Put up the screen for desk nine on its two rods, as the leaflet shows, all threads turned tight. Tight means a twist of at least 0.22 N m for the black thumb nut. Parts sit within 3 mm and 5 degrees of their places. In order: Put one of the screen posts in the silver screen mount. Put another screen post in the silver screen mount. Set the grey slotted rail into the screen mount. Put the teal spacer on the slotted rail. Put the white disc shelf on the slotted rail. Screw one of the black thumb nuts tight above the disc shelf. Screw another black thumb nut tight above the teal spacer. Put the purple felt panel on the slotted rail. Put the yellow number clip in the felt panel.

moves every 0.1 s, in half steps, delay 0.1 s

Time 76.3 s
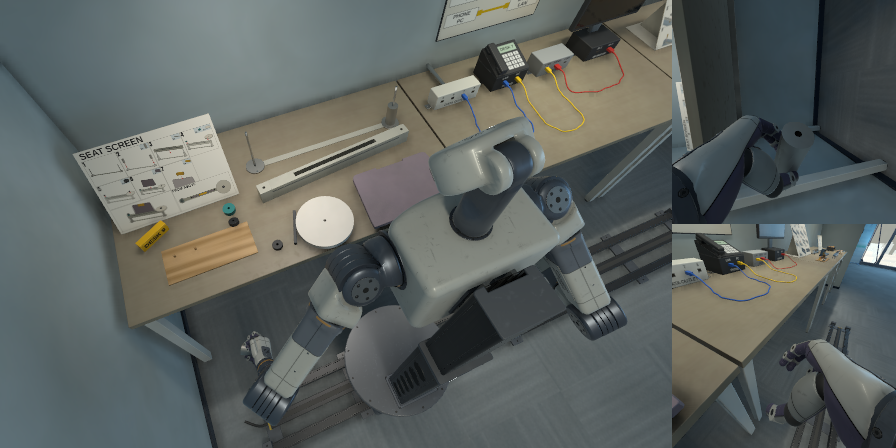C561 R644788425473587542584500554060t515509624i524584625m507584625r490540566l479540560e659728313 L430837319429567520485514402032t515477624i523430625m506431625r490457556l478458550e464725267

L561396535543524501500
L559398540540520496500
L557400548537518489500e479460488
L555404558532516480500e475460494
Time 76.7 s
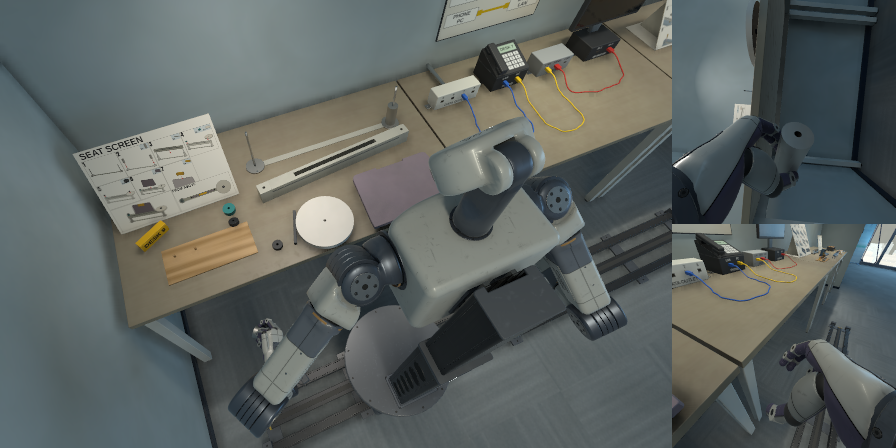C561 R644788425473587542584500554060t515509624i524584625m507584625r490540566l479540560e659728313 L444815328436558550471542414032t515478624i523430625m506431625r490457556l478458550e459715264

L550406567529512473500e465458506
L547410575525510465500
L547412579523510460500
L546414578522510458500
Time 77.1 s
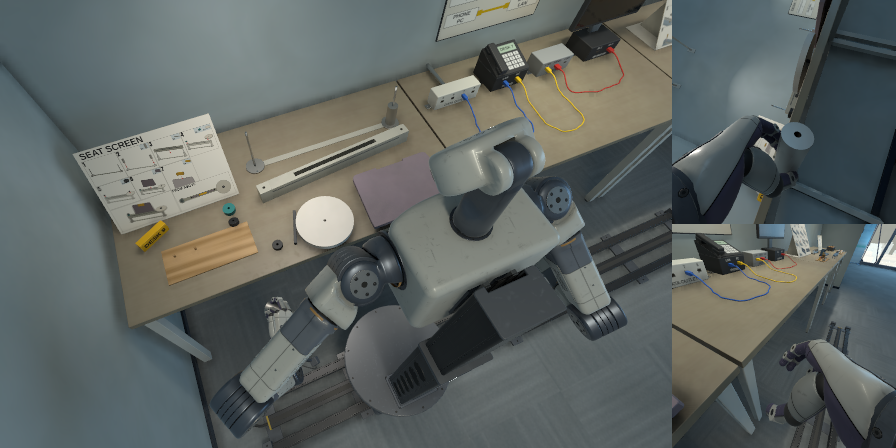C561 R644788425473587542584500554060t515509624i524584625m507584625r490540566l479540560e659728313 L455795343453558567477564427032t515478624i523430625m506431625r490457556l478458550e451706266

L546414578522510458500
L547412579523512456500
L546414580523510456500
L546416580522510458500
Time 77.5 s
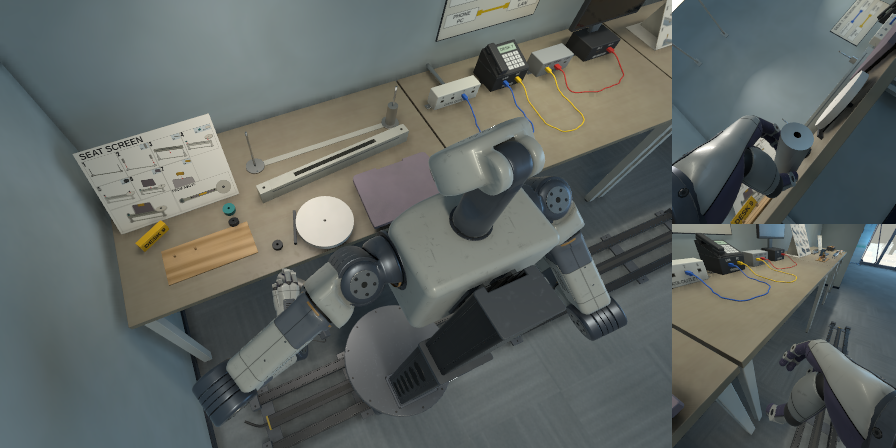C561 R644788425473587542584500554060t515509624i524584625m507584625r490540566l479540560e659728313 L465779359475558577492578438032t515478624i523430625m506431625r490457556l478458550e446702270

L544416581520508459500
L529422584518504460500
L511434588515496462500
L488444595509486463500
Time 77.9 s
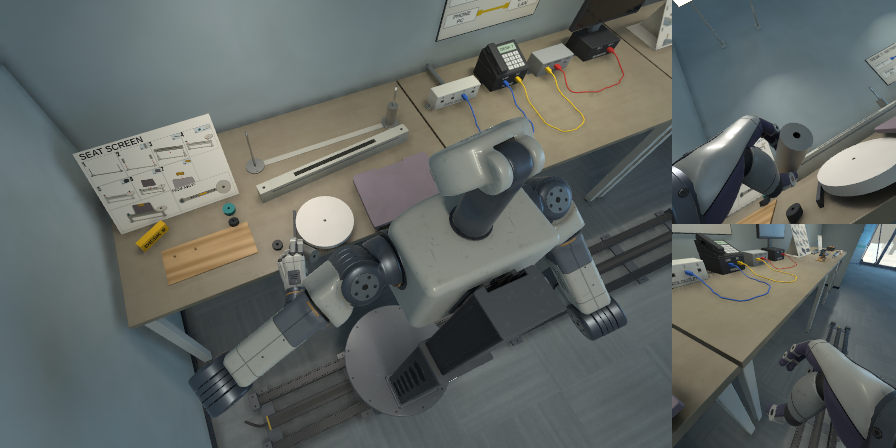C561 R644788425473587542584500554060t515509624i524584625m507584625r490540566l479540560e659728313 L474761377496551586515586451032t514478624i523431625m506431625r490457556l478458550e444704273

L468452600502478463500
L452462603498472463500
L441466608495466462500i499514496m499513496
L439468607495464462500e526588567
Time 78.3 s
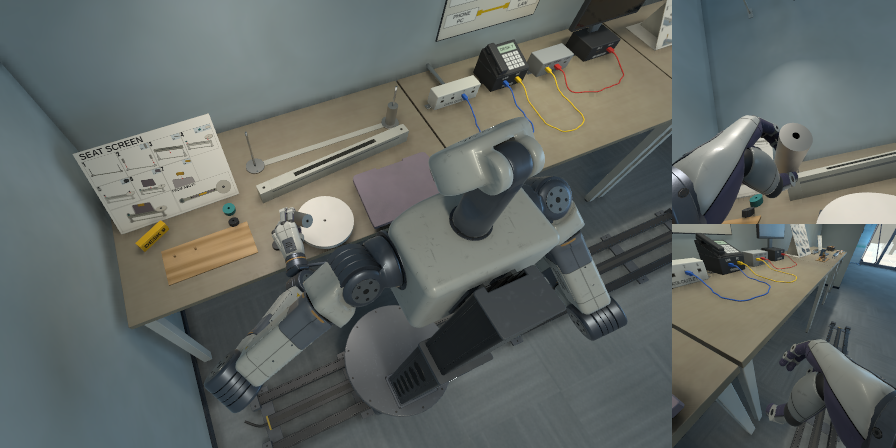C561 R644788425473587542584500554060t515509624i524584625m507584625r490540566l479540560e659728313 L468750398497549587545579458032t514478624i523431625m506431625r490457556l478458550e449717276

L437468608495464462500e515580595
L436468611492464461500e512572616
L436470611492464460500e514562633
L436470611492462460500e516548648
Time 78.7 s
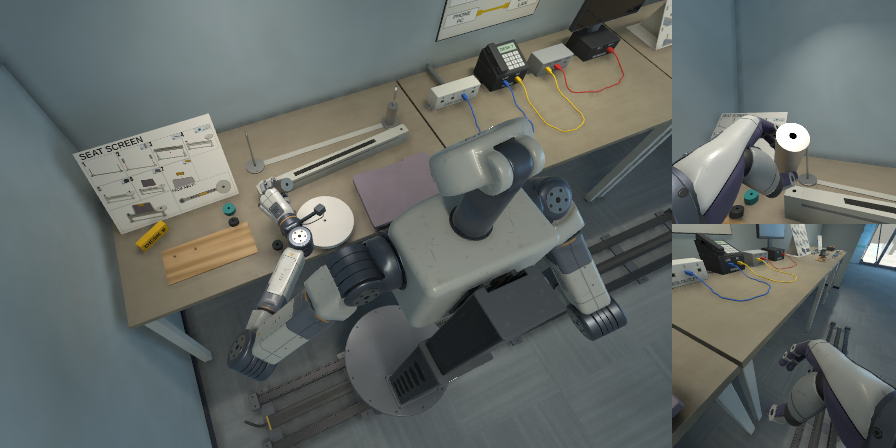C561 R644788425473587542584500554060t515509624i524584625m507584625r490540566l479540560e659728313 L455743422489553584574560471032t514477624i524431625m505430625r490457556l478458550e453735295

L438470610492462460500e520534657
L438470610492464461500e526516663
L437470608491464462500e528496664
L435468609492464461500t504471490e532474667
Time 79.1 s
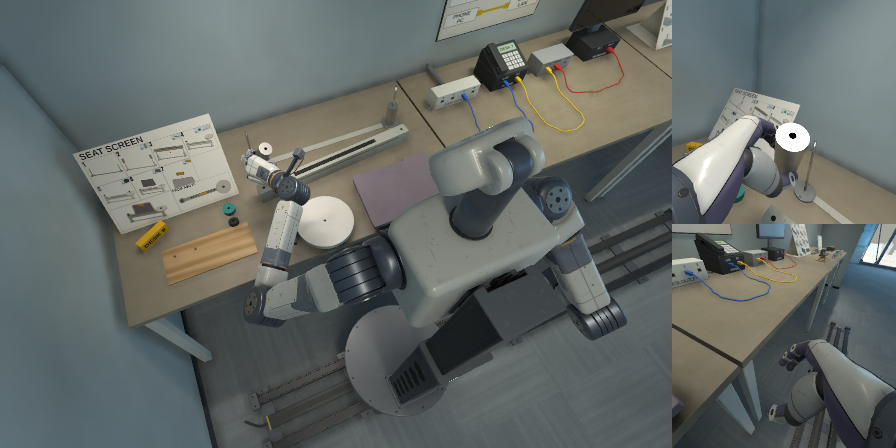C561 R644788425473587542584500554060t515509624i524584625m507584625r490540566l479540560e659728313 L441737445485561578594534492031t514477624i524431625m505430625r490457556l478458550e457742328

L439472607493466463500e531454656
L446482595493470468500e528444635
L457494576492476475500
L469510551494484483500
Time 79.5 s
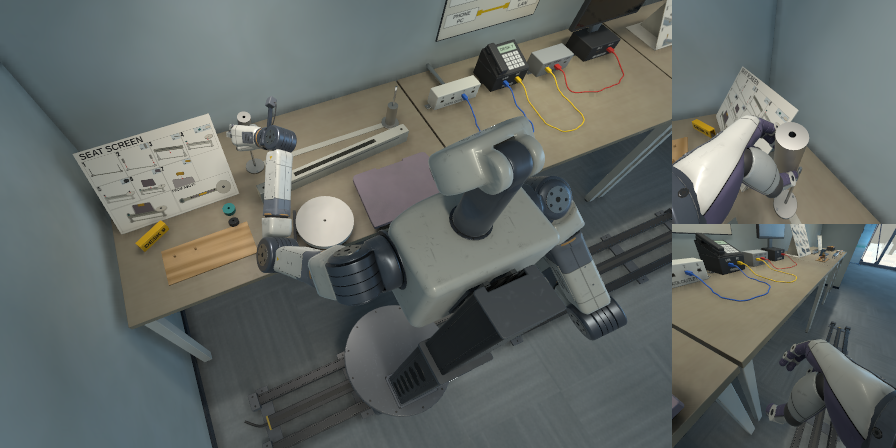C561 R644788425473587542584500554060t515509624i524584625m507584625r490540566l479540560e659728313 L428731468484568572599508514031t515477624i524431625m505430625r490457556l478458550e463734360

L481522529497490490500
L490528512498494496500
L495524503
L499514498
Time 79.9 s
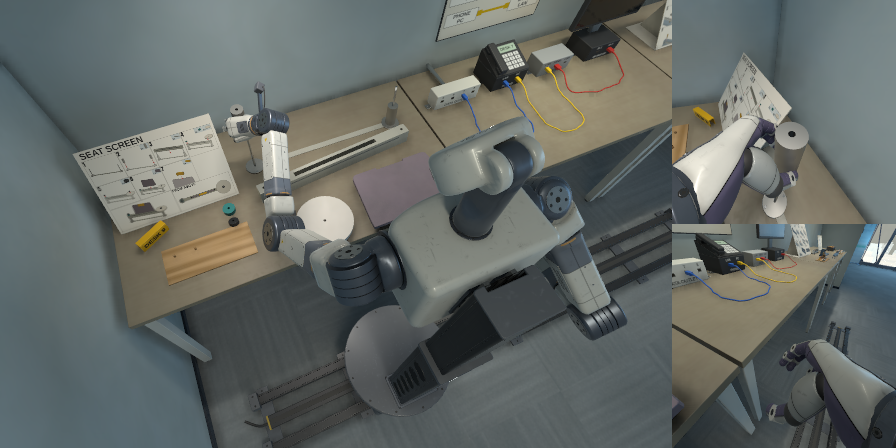C561 R644788425473587542584500554060t515509624i524584625m507584625r490540566l479540560e659728313 L424734476485571569597499522031t515477624i524431625m505430625r490457556l478458550e467728370

L501506497
hold
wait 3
L499500498
L497500499
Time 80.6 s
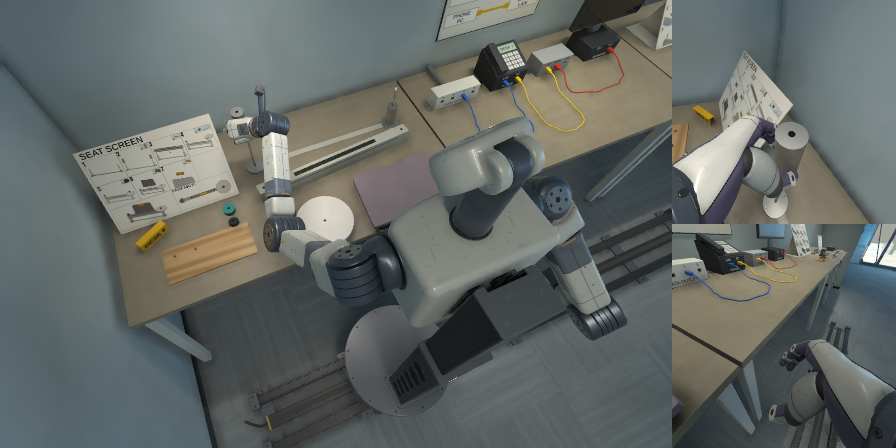C561 R644788425473587542584500554060t515509624i524584625m507584625r490540566l479540560e659728313 L424736475484571569597499523031t515477624i524431625m505430625r490457556l478458550e467729370

hold
hold
hold
L503500501499500498500
L505502502495500498500
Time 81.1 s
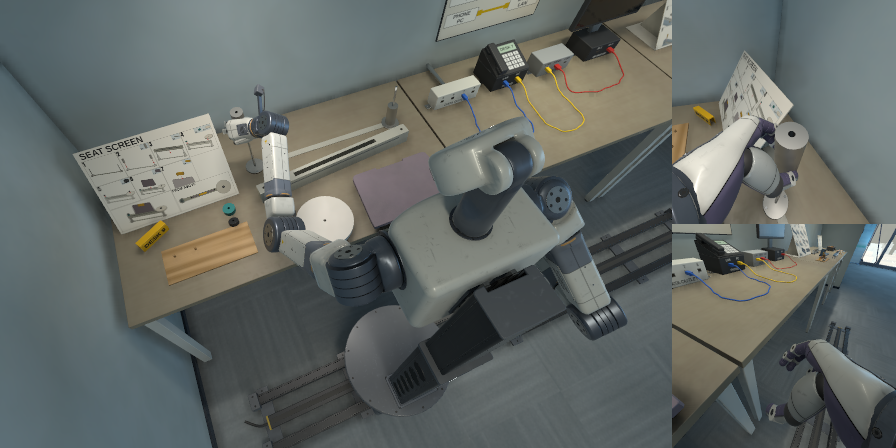C561 R644788425473587542584500554060t515509624i524584625m507584625r490540566l479540560e659728313 L423736475484571569597499523031t515477624i524431625m505430625r490457556l478458550e467729370

L509504505492500497500
L509504505492500497500t503472491i497515496m500514495
L507504505492500497500
L506506504492500497500
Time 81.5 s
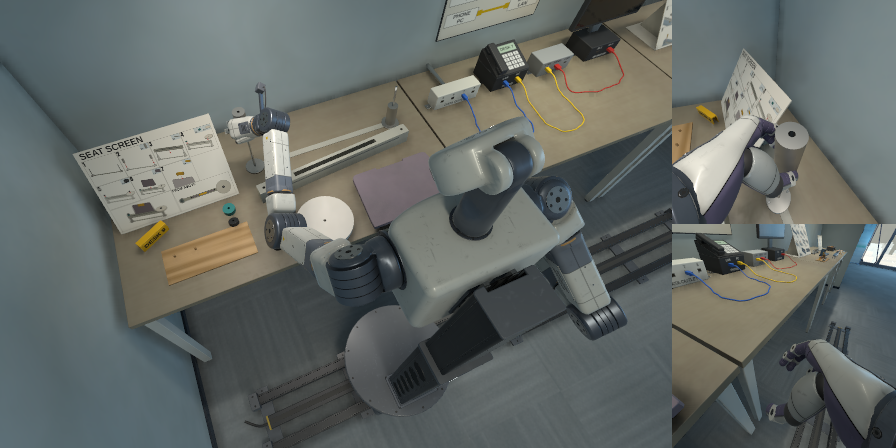C561 R644788425473587542584500554060t515509624i524584625m507584625r490540566l479540560e659728313 L425738476486575565597499523031t515477624i524430625m505430625r490457556l478458550e468728372

L504508503
L501508502497500499500
L500506500
L502506499
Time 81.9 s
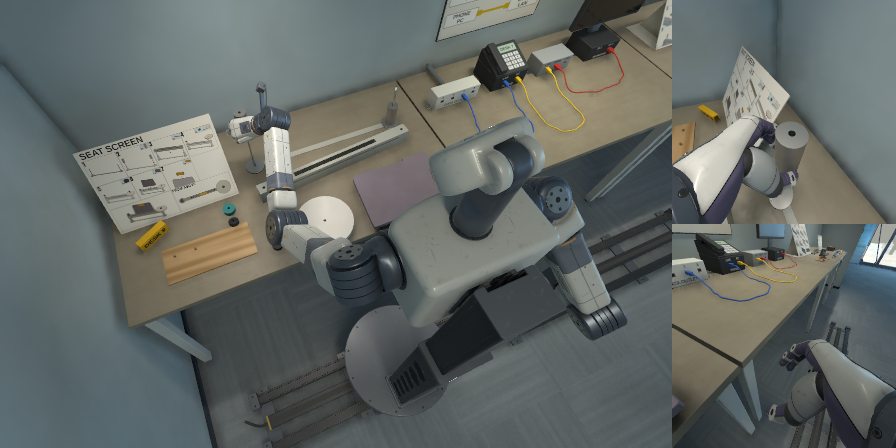C561 R644788425473587542584500554060t515509624i524584625m507584625r490540566l479540560e659728313 L425740477487577562597498523031t515477624i523430625m505430625r490457556l478458550e469726373

L502506499
L500506500
L500506500
L500508500
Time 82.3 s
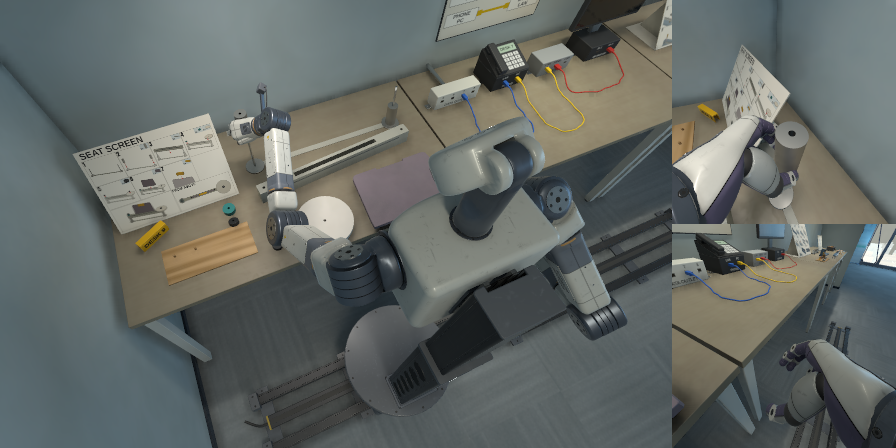C561 R644788425473587542584500554060t515509624i524584625m507584625r490540566l479540560e659728313 L426741477487577562597498523031t515477624i523430625m505430625r490457556l478458550e469727373

L499508503
L497508504
L501506502
L503504496t501472491m501514495
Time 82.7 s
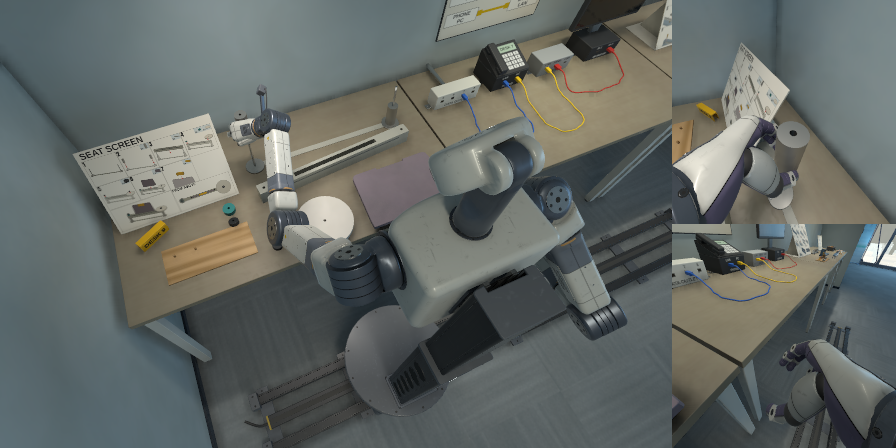C561 R644788425473587542584500554060t515509624i524584625m507584625r490540566l479540560e659728313 L425743477487577562597498523031t515477624i523430625m505430625r490457556l478458550e469727373

L502504495
L501502493
L502502495
L500504500
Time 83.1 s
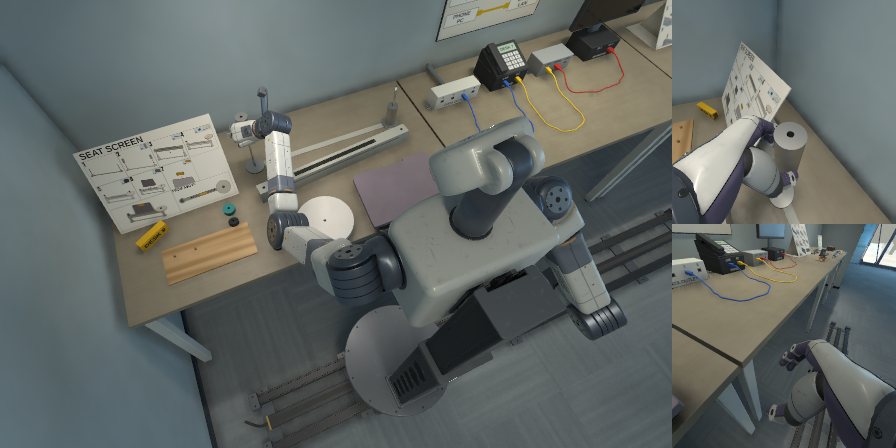C561 R644788425473587542584500554060t515509624i524584625m507584625r490540566l479540560e659728313 L426744476487577562597498523031t515477624i524430625m506430625r490457556l478458550e469728372

L497504499
L495502498
L497502499
L500502500
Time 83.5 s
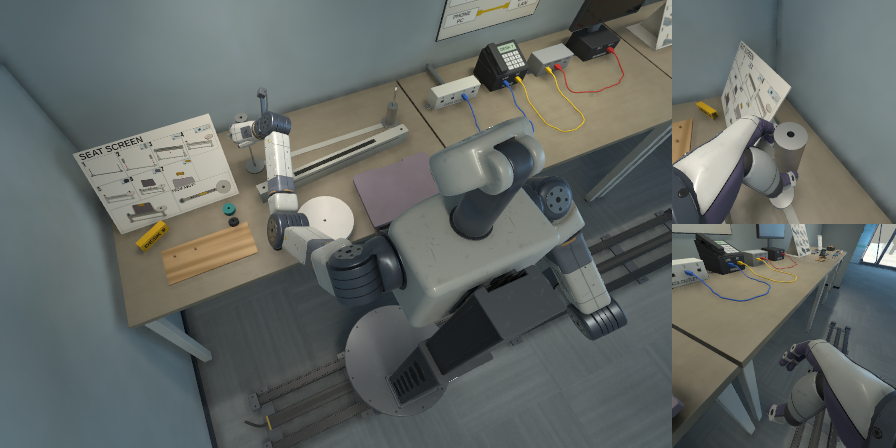C561 R644788425473587542584500554060t515509624i524584625m507584625r490540566l479540560e659728313 L425745477487577562597498523031t515477624i524431625m506430625r490457556l478458550e469728372

L504502500
L507502501
L503502501
L500502500
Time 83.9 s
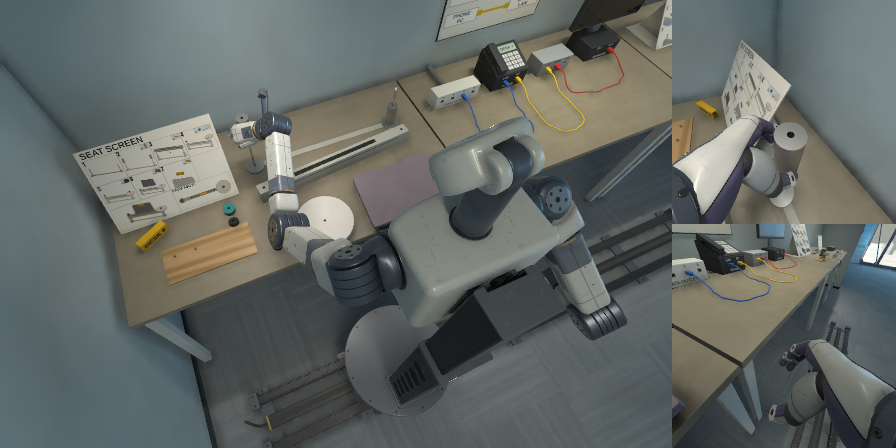C561 R643788425473587542584500554060t515509624i524584625m507584625r490540566l479540560e659728313 L426745477487577562597498523031t515477624i524430625m506430625r490457556l478458550e470728373

L499500498
hold
hold
L500510500
L500526500
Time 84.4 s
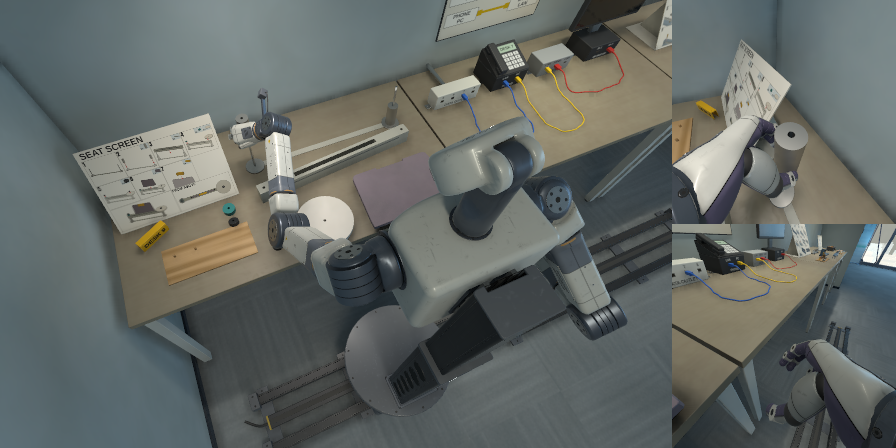C561 R644788425473587542584500554060t515509624i524584625m507584625r490540566l479540560e659728313 L426746477487577562597498523031t515477624i524431625m506430625r490457556l478458550e470728372

L500550500e502510490
L500570500e504512489
L499584498
L502588499
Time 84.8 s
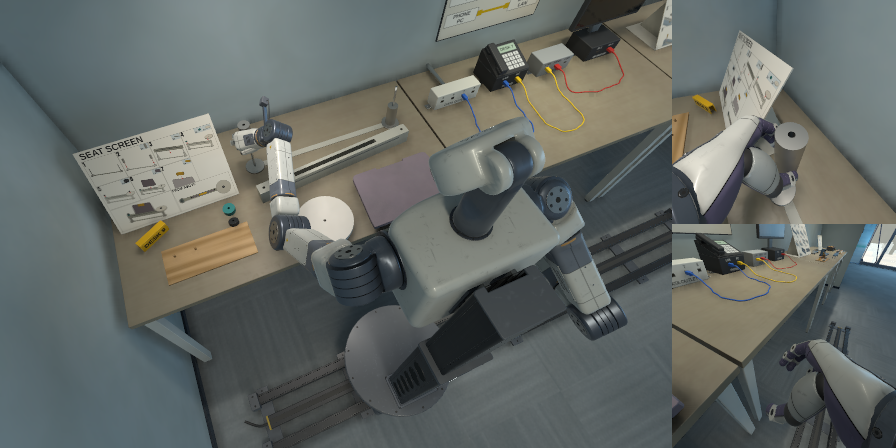C561 R644788425473587542584500554060t515509624i524584625m507584625r490540566l479540560e659728313 L425756477487577562597498523031t515477624i524431625m506430625r490457556l478458550e470730371

L502588499
L502588499
L500578500
L500566500
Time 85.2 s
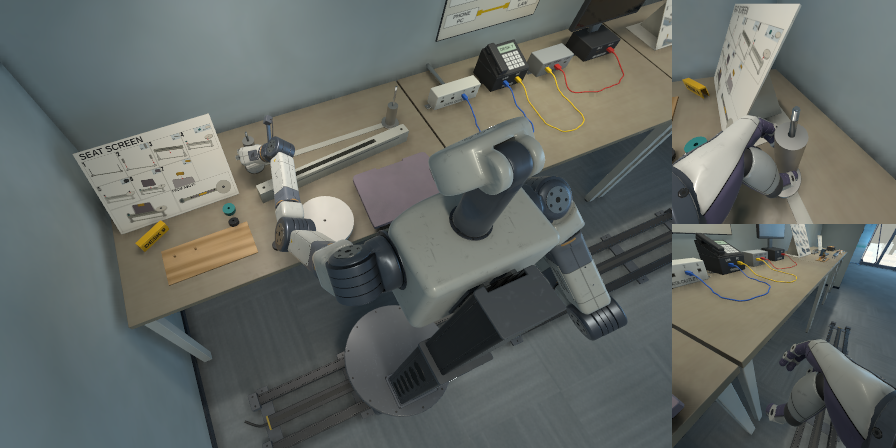C561 R644788425473587542584500554060t515509624i524584625m507584625r490540566l479540560e659728313 L426775477487577562597498523031t515477624i524430625m506430625r490457556l478458550e474733371

L502544499
L502524499
L499510498
hold
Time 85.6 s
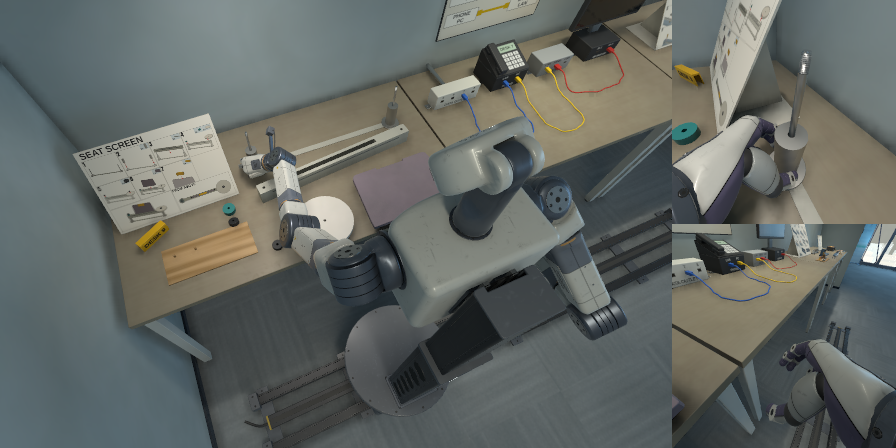C561 R644788425473587542584500554060t515509624i524584625m507584625r490540566l479540560e659728313 L426786477487577562597498523031t515477624i524431625m506430625r490457556l478458550e477732374

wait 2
Lt501485497i499508499m500508498
Lt501500500i500500501m500501500
Lt500502500i500498500m500498500
Lt500503500i500496500m500496500
Lt499508500i500491499m500491500r500501502l500501501
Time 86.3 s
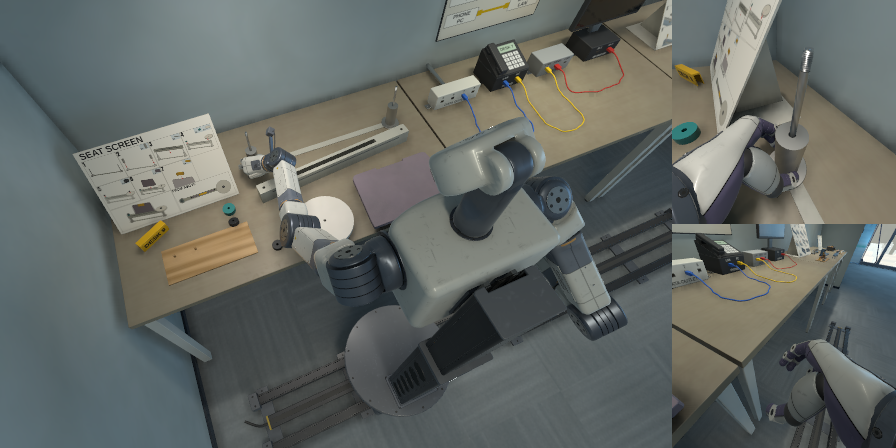C561 R644788425473587542584500554060t515509624i524584625m507584625r490540566l479540560e659728313 L426786476487577562597498523035t515479624i524429626m506429626r490457556l478458550e477732374

Lt500508500i500491500r500503503l500501503
Lt500505500i500495500r500501505l501502506
Lt500501500m500499500r500501503
R497498504500498500500 L502496499t500499500r500499505l500500502
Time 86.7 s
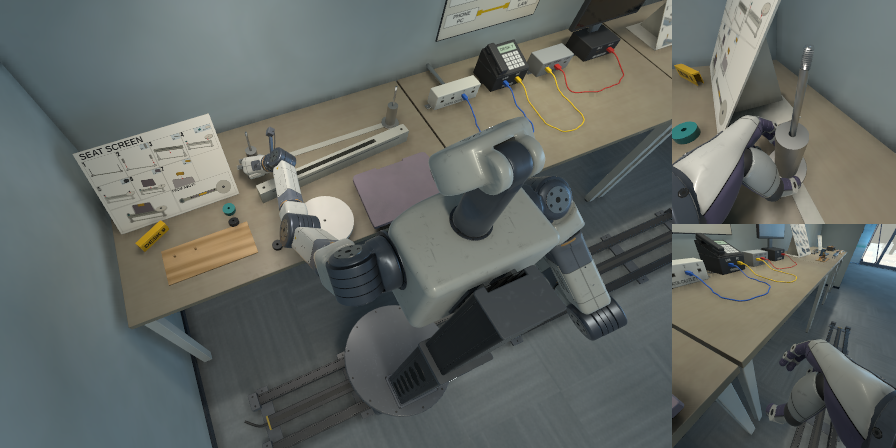C561 R644788425473587542584500554060t515509624i524584625m507584625r490540566l479540560e659728313 L426786476487577562597498523051t515487624i524420626m506420626r490459559l478460554e477732374

R490494512501494502500 L502490495r500501505l500500502
R478486524501488502500 L501480488
R464478540503482501500 L502468481
R449472556504474503500 L504454471499506498500t500505500i500495500m500495500r500500501l500500502e473522453
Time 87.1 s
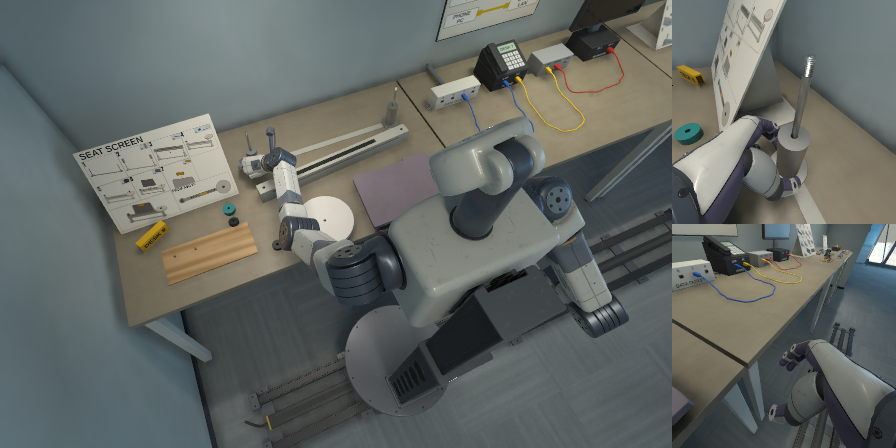C561 R641786427470586541582500558060t515509624i524584625m507584625r490540566l479540560e662728316 L426784475487577562597498523050t515486624i524420626m506421626r490460565l478461557e476734371

R436464571506468504500 L505446464497514499500e463522442
R427460582506462504500 L503442461493524499500e456518437
R423462584504460503500 L502442459490536498500l501500501e450508438
R423466588500458500500 L502446459488544497500e443496437
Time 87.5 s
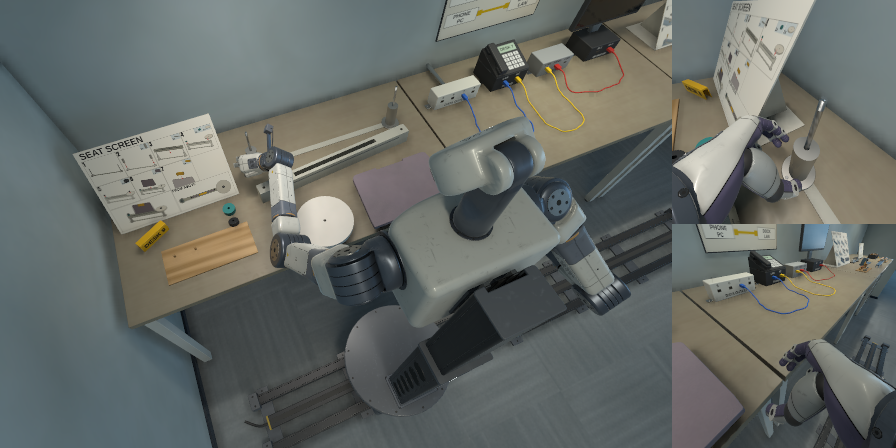C561 R627779441460584536566499575060t515509624i524584625m507584625r490540566l479540560e671731333 L427773468493579561599498513059t515490624i524416626m507416626r490460566l478461559e469738360

R424472590496456500500 L503454461487550500500e440486440
R422476596492454497500 L507464463487554500500e441480442
R423480597488454494500 L510474466489556501500
R425484598488454493500e478492648 L511486468490556503500
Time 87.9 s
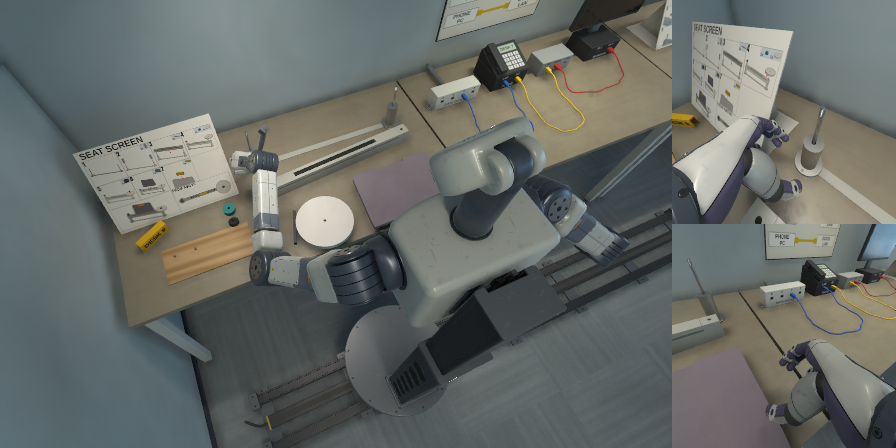C561 R610773460451585519539501592060t515509624i524584625m507584625r490540566l479540560e681728367 L429763459514585552598497479060t515491624i524415626m507416626r490460566l479461560e457736347

R427486597490454494500e446522622 L509494469492556502500
R423488593493452495500e433520615 L511500468495554503500
R420490596496452495500e426508614 L512510465497554504500
R420490601501454497500 L511520463498554505500
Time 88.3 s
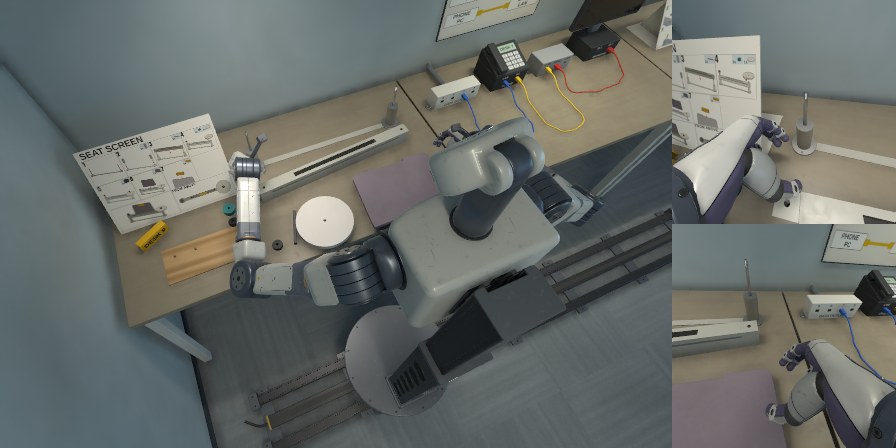C561 R594770480453588496505507600060t515509624i524584625m507584625r490540566l479540560e672729396 L433761452530588537581497442060t515491624i524415626m507416626r490460566l479461560e448731337

R422494600506454499500 L509526464500548504500
R425494594510456502500 L509526469502540504500
R431496587510460502500 L507520474502532504500
R442498573507466501500 L504514485501520502500
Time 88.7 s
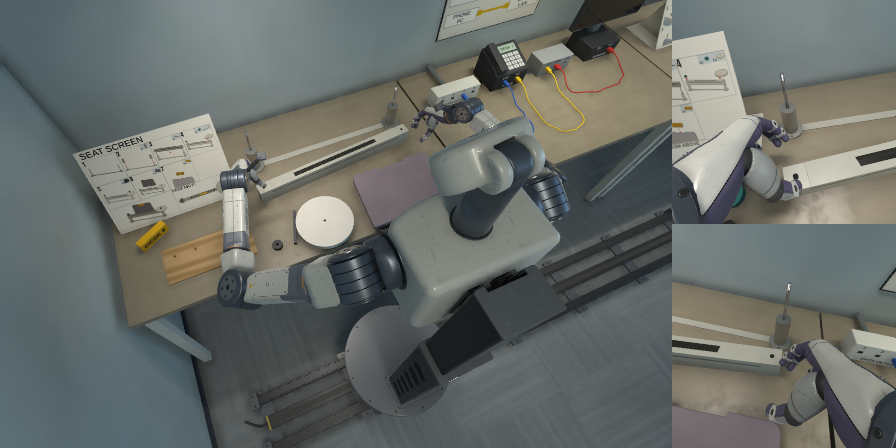C561 R579768501458589483472505596060t515509624i524584625m507584625r490540566l479540560e653729417 L436766444538589524556499417060t515491624i524415626m506416626r490460566l479461560e443727329

R453498554507474501500 L501506493500510500500
R469500533505484502500
R485500514503492501500
R497500504
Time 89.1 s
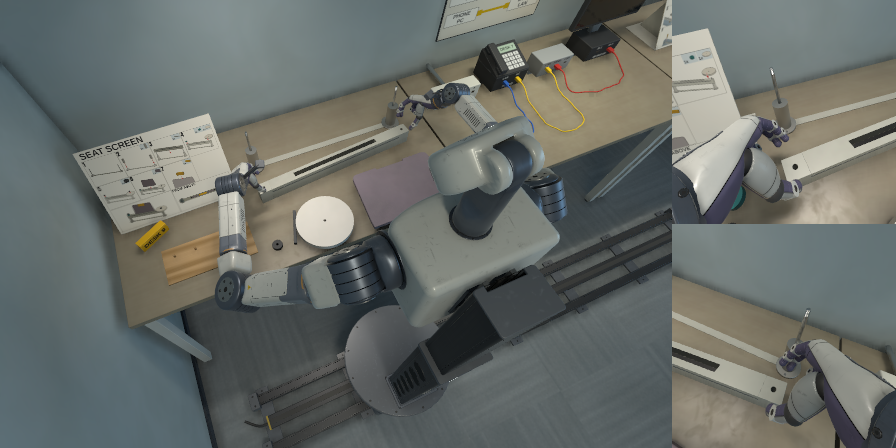C561 R569768513461590479453501588060t515509624i524584625m507584625r490540566l479540560e637725429 L436768441539590521547500412060t515491624i524415626m506416626r490460566l479461560e443727328

hold
hold
hold
R496508497 L503508501
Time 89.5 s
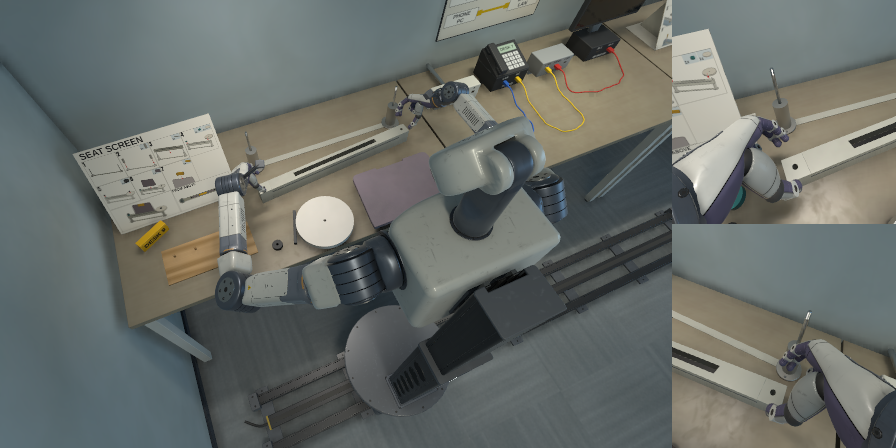C561 R569768513461590479452500588060t515509624i524584625m507584625r490540566l479540560e636725429 L436768441539590521547500412060t515491624i524415626m506416626r490460566l479461560e443727328

R496518495 L506518504
R493534495 L509534505
R490544494 L512544507
R488550493 L512550507
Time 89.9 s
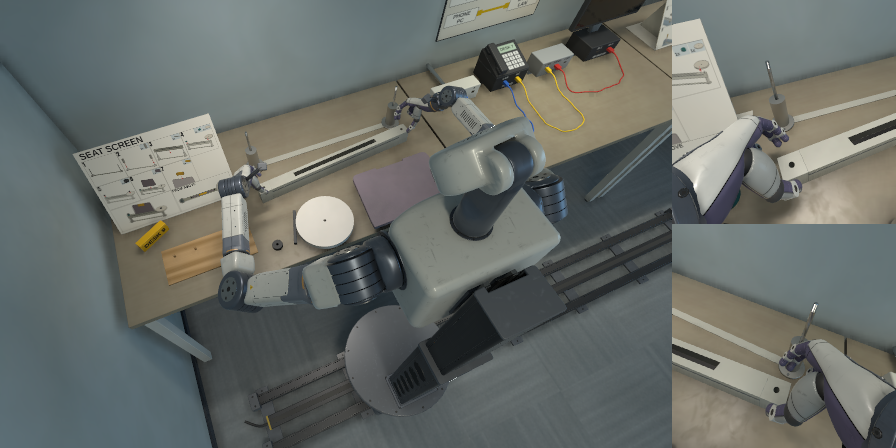C561 R567773512461590479452500588060t515509624i524584625m507584625r490540566l479540560e634727428 L438773442539590521547500412060t515491624i524415626m506416626r490460566l479461560e444728329

R488546493 L512546507
R490538494 L509538505
R494526496 L508526503
R497514499 L504514500
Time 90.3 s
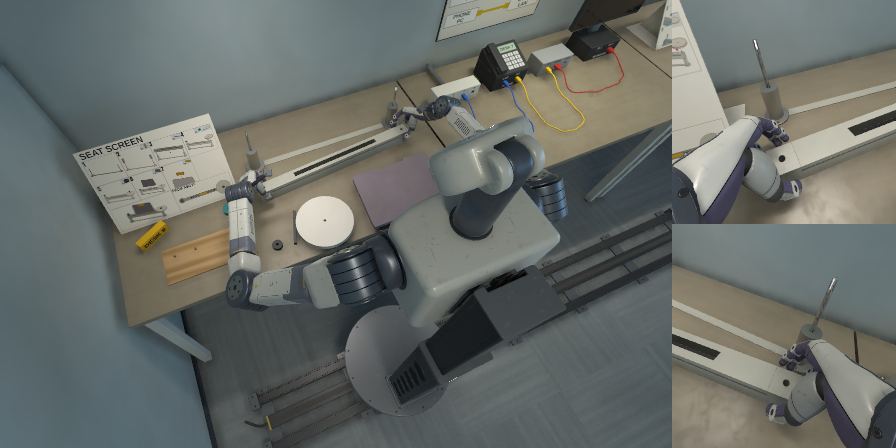C561 R565782511461590479452500588060t515509624i524584625m507584625r490540566l479540560e631730427 L440782443539590521547500412060t515491624i524415626m506416626r490460566l479461560e447732331

R500504500
hold
Rt500506500i500494500m500494500 Lt500493500i500505500m500506500
Rt500512500i500488500m500488500 Lt500487500i500511500m500512500
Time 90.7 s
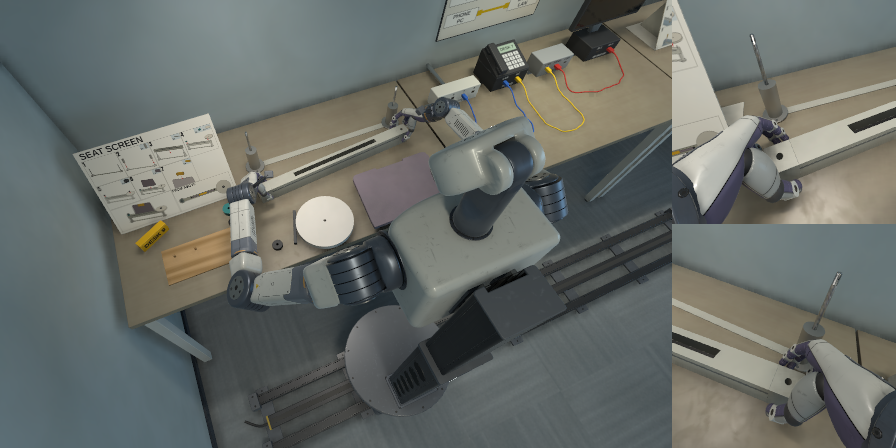C561 R565783511461590479452500588060t515509624i524584625m507584625r490540566l479540560e630730427 L441783443539590521547500412060t515491624i524416626m506416626r490460566l479461560e448733331

Rt500512500i500488500m500488500 Lt500488500i500512500m500512500
Rt500511500i500488500m500488500 Lt500489500i500513500m500513500
Rt500501500i500499500m500501500 Lt500503500i500507500m500503500
Rt501511497i499496498m499497498r500500498l500500498 Lt501496499i499503499m500503498
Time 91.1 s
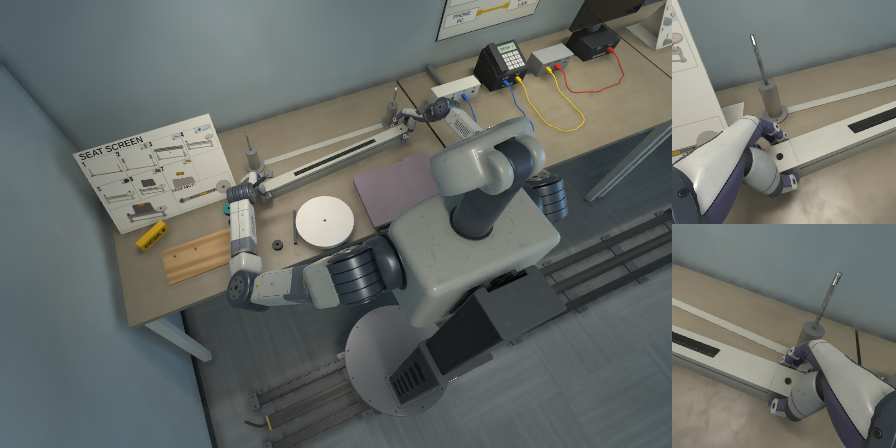C561 R565783511461590479452500588039t515518625i524572626m507572626r490540566l479540560e630730427 L440783443539590521547500412038t515481625i524428626m507428627r490460566l479461560e448733331

Rt502523494i499491497m499492496r500500497 Lt502482496i498507498m499507497r500500498l500500498
Rt502528492i498487497m499488496l500500497 L500500500t502470492i498511497m499511496r500500497
Rt502526493m500488496r500500497 Lt502469491i499513496m499513495l501500497
Rt503528492i498484497m500485496r500500497l501501498 Lt503469491i499515496m500515495r500500497
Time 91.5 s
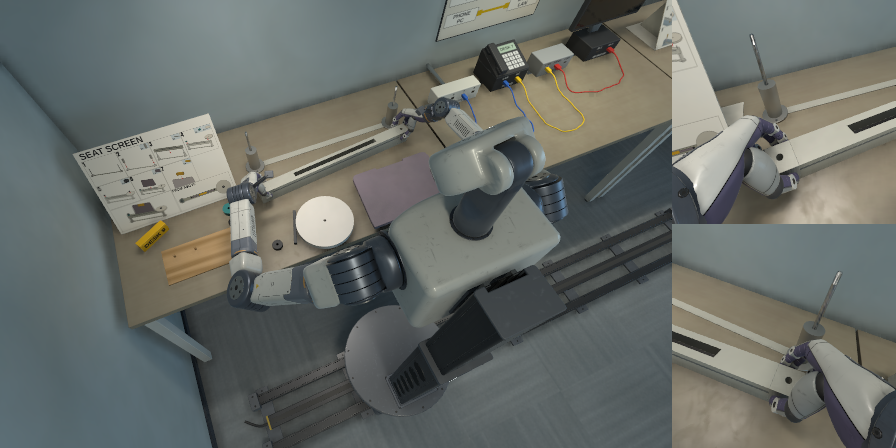C561 R565783511461590479452500588037t515521624i523572625m506573625r490540563l479540557e630730427 L441783443539590521547500412036t515480624i523429626m506429625r490460564l479461558e448733331

Ri499484496r500500497l501501498 Lr500500497l501500498
Rr500500497l501501498 Lr500500497l500500498
Lr500500497l500500498
Rt502529491r500501497l500500498
Lt502469491r500499497l500499498
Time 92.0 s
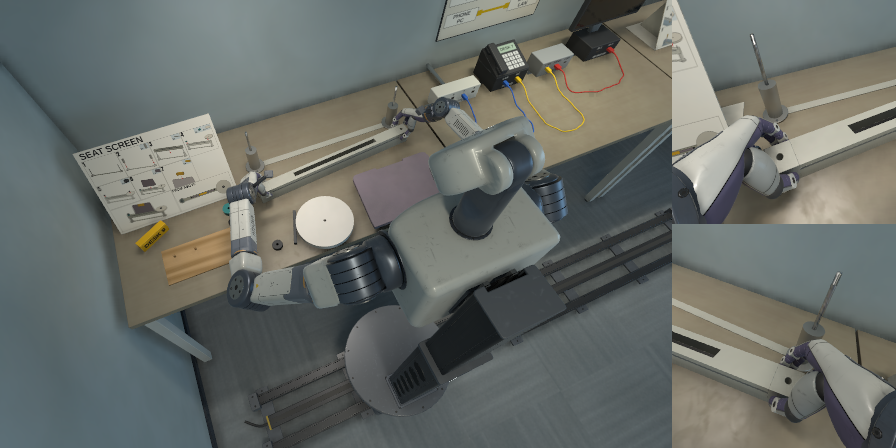C561 R565783511461590479452500588036t515520624i524571625m507572625r490540559l479541554e630730427 L440783444539590521547500412036t515480624i524429625m507429625r490460559l479460554e448733331

Rl500500498
hold
Rr499501499l500501499 L500498500r499499498l500499498
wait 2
R502494499r500502499l500500499 L502494499r500498499
R502488499 L502488499
